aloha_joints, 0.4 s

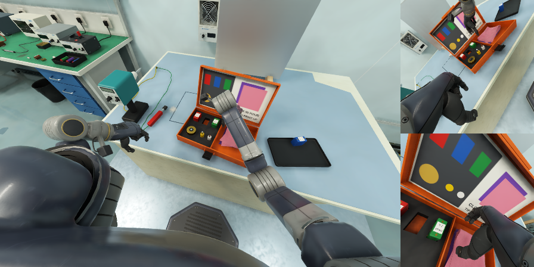R joints -19 46 -24 71 -14 -94 53, 577 15 94, 0 -2 -100, 95 -30 1, 64, tips 15 7 124, 24 86 125, 6 87 126, -10 40 63, -22 40 57. L joints 107 28 -56 128 66 -110 -33, 298 339 142, 0 0 -100, -90 43 0, 33, tips 15 -14 124, 15 -80 126, 7 -44 74, -10 -40 66, -22 -39 59. Torso joints 523. Base. Camera 101 21 616, 55 16 -82, 28 -96 0
[1.862, 0.493, -0.986, 2.227, 1.147, -1.917, -0.575, 0.35, 0.015, -0.014, 0.124, 0.015, -0.080, 0.126, 0.007, -0.044, 0.074, -0.010, -0.040, 0.066, -0.022, -0.039, 0.059, -0.329, 0.802, -0.427, 1.246, -0.248, -1.633, 0.931, 0.67, 0.015, 0.007, 0.124, 0.024, 0.086, 0.125, 0.006, 0.087, 0.126, -0.010, 0.040, 0.063, -0.022, 0.040, 0.057, 0.523, 0.000, 0.000, 0.000]

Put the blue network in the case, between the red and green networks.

[1.862, 0.493, -0.986, 2.228, 1.147, -1.917, -0.575, 0.35, 0.015, -0.014, 0.124, 0.015, -0.080, 0.126, 0.007, -0.043, 0.074, -0.010, -0.040, 0.066, -0.021, -0.039, 0.059, -0.174, 0.665, -0.380, 1.455, -0.345, -1.743, 0.939, 0.68, 0.015, 0.007, 0.124, 0.024, 0.086, 0.125, 0.006, 0.087, 0.126, -0.010, 0.040, 0.065, -0.022, 0.040, 0.058, 0.523, 0.000, 0.000, 0.000]
